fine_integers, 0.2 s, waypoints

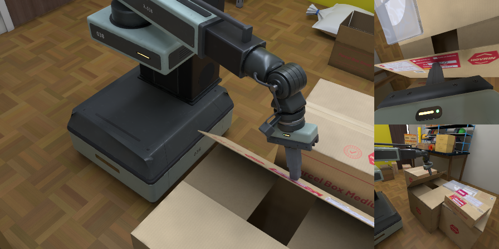R 212 700 543, 8 33 -94, 2 -94 -33, 0. Camera 835 839 1285, -56 -44 -70, -62 79 0
21216,69951,54302,-28009,-63,-1162,0

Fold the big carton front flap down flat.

21239,70043,51358,-28165,-63,-1116,1
